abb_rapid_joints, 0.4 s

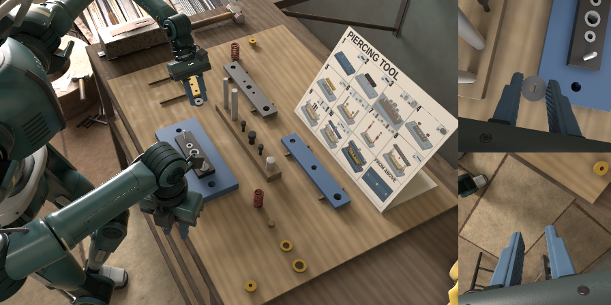R joints 120 52 -110 98 -72 92 -31, 464 -269 229, 1 -1 -100, 96 -26 1, 25. L joints 105 70 -112 115 -80 52 -19, 452 233 116, 26 -42 -87, -86 -51 -1, 27. Torso joints 427. Base. Camera 605 -768 1065, -4 65 -76, 100 6 -1
T_ROB_R: MoveAbsJ [120.1,51.7,-109.5,98.1,-71.9,92.2,-31.1], vmax, fine, tool0;
T_ROB_R: g_MoveTo 24.8;
T_ROB_L: MoveAbsJ [104.5,69.9,-111.8,115.4,-80.4,51.8,-18.6], vmax, fine, tool0;
T_ROB_L: g_MoveTo 26.7;
Set_torso [426.8];
Set_base [0.0,0.0,0.0];

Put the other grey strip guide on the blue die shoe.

T_ROB_R: MoveAbsJ [120.0,51.7,-109.5,98.2,-72.0,92.0,-31.0], vmax, fine, tool0;
T_ROB_L: MoveAbsJ [104.6,60.6,-111.5,118.6,-77.8,50.4,-20.4], vmax, fine, tool0;
T_ROB_L: g_MoveTo 0.9;
Set_torso [428.0];
Set_base [0.1,-0.3,0.0];
